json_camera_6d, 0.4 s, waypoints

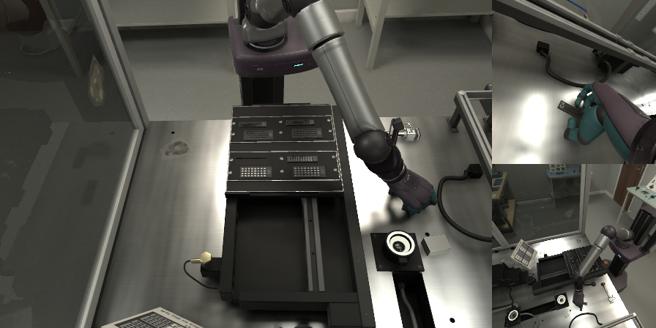R 406 91 1005, 14 50 86, 87 35 -35, 16, tips 17 25 107, 17 69 108, 7 43 74, -10 40 66, -21 39 60. Base. Camera 1706, -6 -63 -78
{"arm": {"position": [0.406, 0.091, 1.005], "rotation": [0.469, -0.794, 0.386, 0.872, 0.347, -0.346], "gripper": 0.016, "thumb": [0.017, 0.025, 0.107], "index": [0.017, 0.069, 0.108], "middle": [0.007, 0.043, 0.074], "ring": [-0.010, 0.040, 0.066], "little": [-0.021, 0.039, 0.060]}, "base": [0.000, 0.000, 0.000]}

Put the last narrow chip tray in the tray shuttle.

{"arm": {"position": [0.405, 0.091, 1.005], "rotation": [0.469, -0.794, 0.386, 0.872, 0.347, -0.346], "gripper": 0.008, "thumb": [0.017, 0.029, 0.106], "index": [0.018, 0.060, 0.108], "middle": [0.007, 0.043, 0.074], "ring": [-0.010, 0.040, 0.066], "little": [-0.021, 0.039, 0.059]}, "base": [0.000, 0.000, 0.000]}
